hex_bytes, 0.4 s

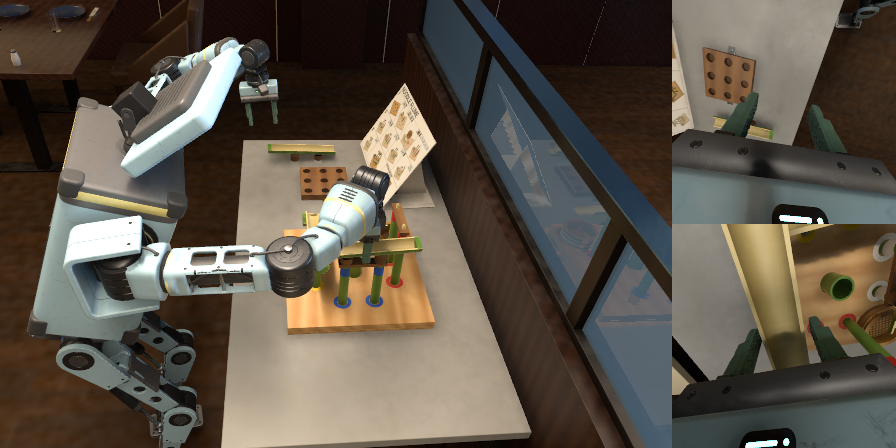R 122 968 1060, 1 100 0, -10 1 99, 62. L -181 877 1535, 10 99 -5, -99 9 -9, 64. Base. Camera 1193, 3 64 77, 100 -5 0

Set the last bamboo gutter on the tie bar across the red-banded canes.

80380078E80080380C6BE8008008008008008006BE800800800
